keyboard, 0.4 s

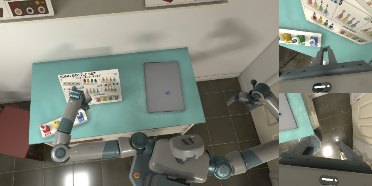R 671 1339 438, 0 100 0, 96 0 -27, 128. L -345 1498 466, 1 100 0, 78 -1 63, 18. Base. Camera 1659, 2 93 36, 100 -2 0

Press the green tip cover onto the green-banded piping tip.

L> a89 r10 s28 q1 x18
